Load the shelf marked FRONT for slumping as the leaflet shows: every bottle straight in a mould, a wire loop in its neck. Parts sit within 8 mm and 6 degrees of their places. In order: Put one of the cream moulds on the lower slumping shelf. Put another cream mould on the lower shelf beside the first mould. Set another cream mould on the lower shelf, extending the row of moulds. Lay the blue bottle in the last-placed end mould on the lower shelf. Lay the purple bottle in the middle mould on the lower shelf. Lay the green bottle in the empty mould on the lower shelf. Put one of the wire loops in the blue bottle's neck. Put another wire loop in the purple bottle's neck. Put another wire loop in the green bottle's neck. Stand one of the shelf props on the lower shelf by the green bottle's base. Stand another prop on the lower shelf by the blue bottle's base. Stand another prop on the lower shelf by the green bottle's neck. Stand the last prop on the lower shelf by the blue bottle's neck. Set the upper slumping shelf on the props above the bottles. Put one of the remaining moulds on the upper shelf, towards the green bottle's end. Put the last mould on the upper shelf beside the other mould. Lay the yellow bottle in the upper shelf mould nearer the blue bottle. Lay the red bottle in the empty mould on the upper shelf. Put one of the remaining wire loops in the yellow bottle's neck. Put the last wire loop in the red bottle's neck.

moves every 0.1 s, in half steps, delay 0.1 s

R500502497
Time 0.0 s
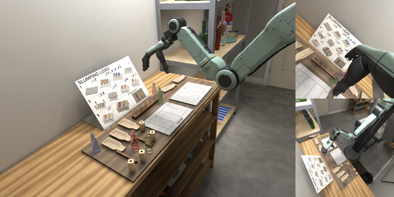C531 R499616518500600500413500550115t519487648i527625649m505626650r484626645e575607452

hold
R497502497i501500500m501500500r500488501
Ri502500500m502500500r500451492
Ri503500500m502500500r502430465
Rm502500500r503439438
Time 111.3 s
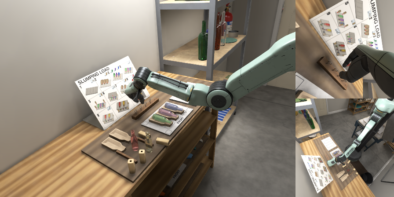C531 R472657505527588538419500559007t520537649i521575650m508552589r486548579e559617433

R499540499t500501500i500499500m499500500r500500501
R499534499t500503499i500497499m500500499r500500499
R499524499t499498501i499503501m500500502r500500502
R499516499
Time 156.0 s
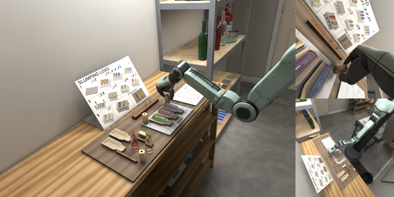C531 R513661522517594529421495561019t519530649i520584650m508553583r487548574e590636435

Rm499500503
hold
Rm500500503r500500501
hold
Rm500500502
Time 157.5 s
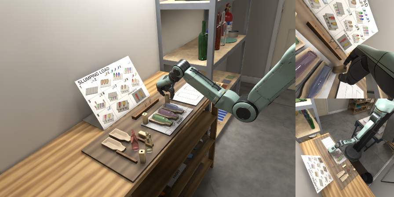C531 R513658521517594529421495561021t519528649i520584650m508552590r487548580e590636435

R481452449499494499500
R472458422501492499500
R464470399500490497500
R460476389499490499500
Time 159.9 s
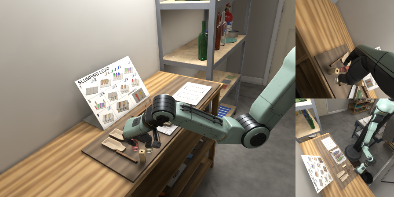C531 R477650410510594533404500527022t519527649i520585650m508552590r487548580e576634397

hold
hold
hold
hold
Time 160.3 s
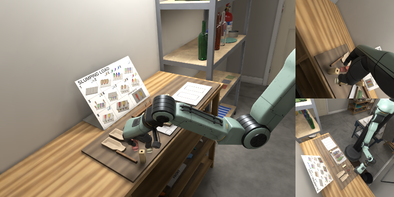C531 R477650410510594533404500527022t519527649i520585650m508552590r487548580e576634398

hold
R496504504
R494506506
hold
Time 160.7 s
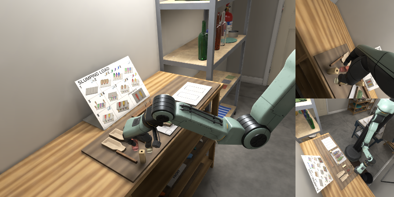C531 R477650411509594533404500527022t519527649i520585650m508552590r487548580e576634399

hold
R497504500
hold
R497506497t500502500i500499500
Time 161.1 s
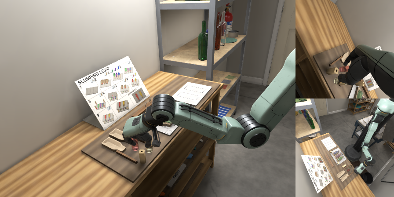C531 R477651412509594533404500527022t519527649i520585650m508552590r487548580e576634399

R496518496501498501500
R496534496t500506499i500495499m500500498r500500499
R499546496501496499500t500501500i500498500m499500500r500501500
R499550496t500504500i500498500r500500499
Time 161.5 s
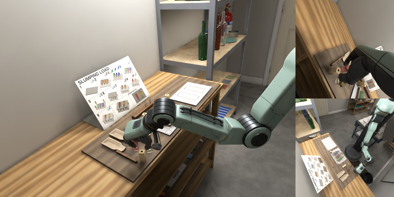C531 R477655412508594533403500526017t520531648i520582649m508552589r487548579e578635399

R499542496500496500500t500498501i500502501m500500501r500500501
R496528496t500499500i500500501
R496518496
R497512494i500499500
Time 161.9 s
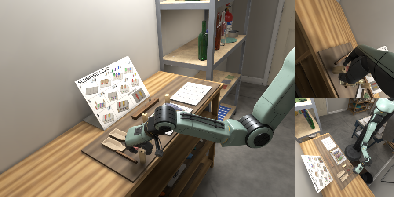C531 R477662412508594533403500524018t519530649i520584650m508552589r487548580e581637399

R497508494
hold
hold
hold
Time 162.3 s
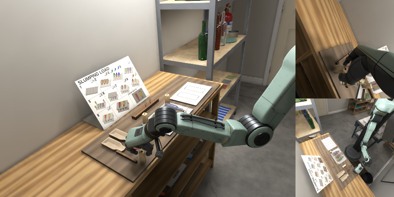C531 R477663412508594533403500524018t519530649i520583650m508552589r487548580e581637398

hold
R497504497
R497504497
hold
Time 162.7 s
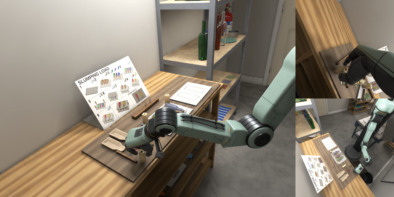C531 R477663411508594533403500524018t519530649i520583650m508552589r487548580e581637398

hold
hold
Rt500502500i500496500
Rt500504500i500494500
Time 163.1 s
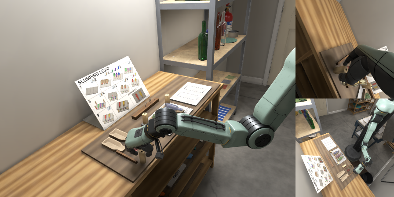C531 R477663411508594533403500524018t519530649i520583650m508552589r487548580e581637398

Rt500504500i500494500
Rt500504500i501494500
Rt500504500i501494500
Ri501494500
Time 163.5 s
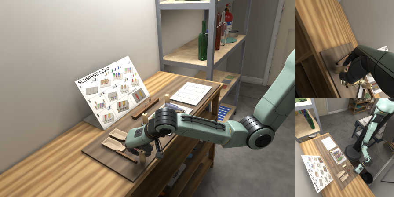C531 R477663411508594533403500524010t520534649i521576651m508552589r487548580e581637399

Rt500501500i500497499r500500499
Rt501506498i501493497m500500498r500500498
Rt501511497i502489496m500500496r500500496
Rt501513496i502488496
